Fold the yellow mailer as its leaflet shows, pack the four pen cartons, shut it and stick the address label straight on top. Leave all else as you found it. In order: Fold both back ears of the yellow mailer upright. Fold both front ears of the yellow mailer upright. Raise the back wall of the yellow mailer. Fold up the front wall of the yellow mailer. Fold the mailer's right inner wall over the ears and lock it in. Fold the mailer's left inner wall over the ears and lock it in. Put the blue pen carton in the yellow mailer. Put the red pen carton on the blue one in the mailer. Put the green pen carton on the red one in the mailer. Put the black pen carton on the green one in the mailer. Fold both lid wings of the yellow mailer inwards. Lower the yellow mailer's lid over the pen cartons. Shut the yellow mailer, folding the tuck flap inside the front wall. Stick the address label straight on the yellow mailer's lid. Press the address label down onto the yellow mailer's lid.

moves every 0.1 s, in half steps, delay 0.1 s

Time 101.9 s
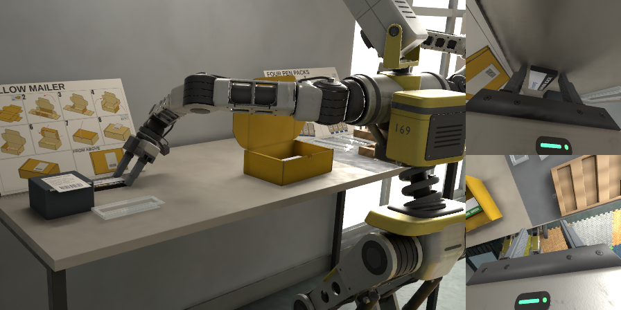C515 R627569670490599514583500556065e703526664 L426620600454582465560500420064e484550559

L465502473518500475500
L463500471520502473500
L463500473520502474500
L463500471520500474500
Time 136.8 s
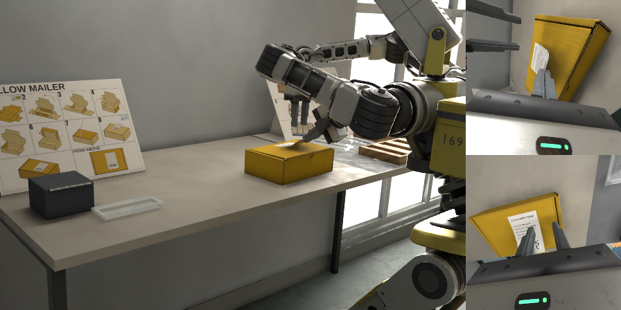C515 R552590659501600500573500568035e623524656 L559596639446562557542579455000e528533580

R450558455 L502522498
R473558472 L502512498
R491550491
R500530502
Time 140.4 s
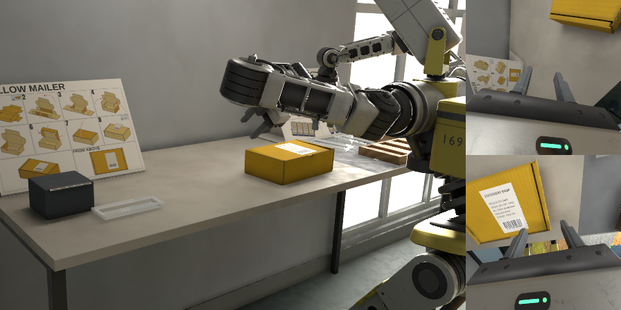C515 R577586658500600500573501568066e648517663 L514579599452571551549570448045e508535507

R560470561
R561468563
R556472558
R532482535
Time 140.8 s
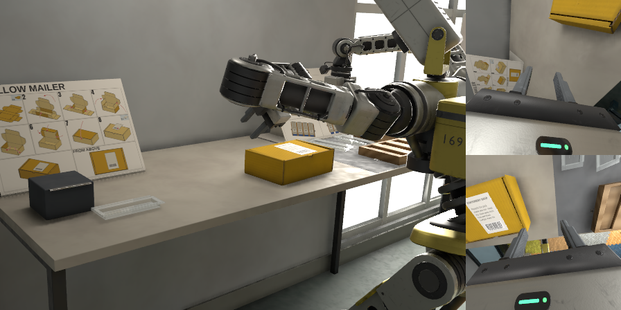C515 R590579672500600500573501568066e662518665 L514579599451571551549570448045e508535507

R510494511
hold
hold
hold
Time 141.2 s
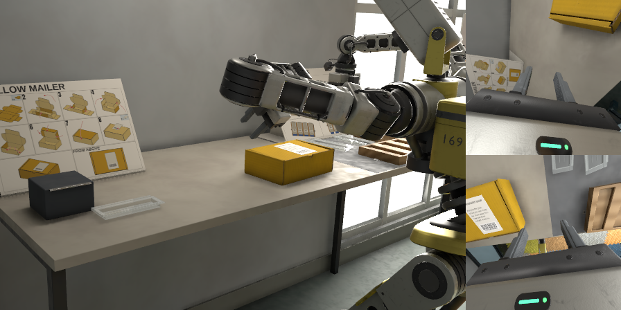C515 R592579673500600500573500568066e663518665 L514579599451571551549570448045e508535507

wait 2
R498502498
hold
R500500500
hold
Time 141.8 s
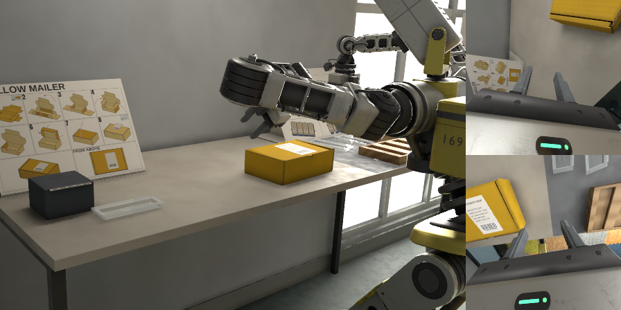C515 R591579673500600500573500568066e663518665 L514579599451571551549570448045e508535507

hold
hold
hold
hold
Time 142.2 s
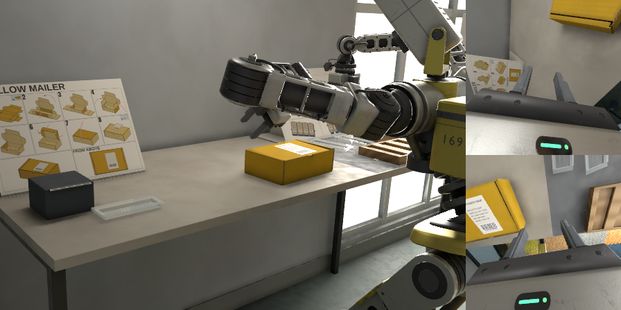C515 R592579673500600500573500568066e663518665 L514579599451571551549570448045e508535507

hold
hold
hold
hold
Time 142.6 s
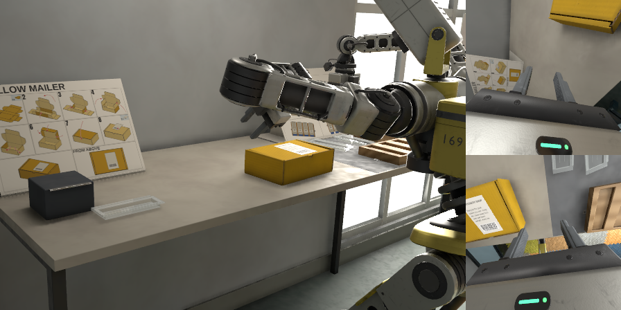C515 R592579673500600500573500568066e663518665 L514579599451571551549570448045e508535507

done
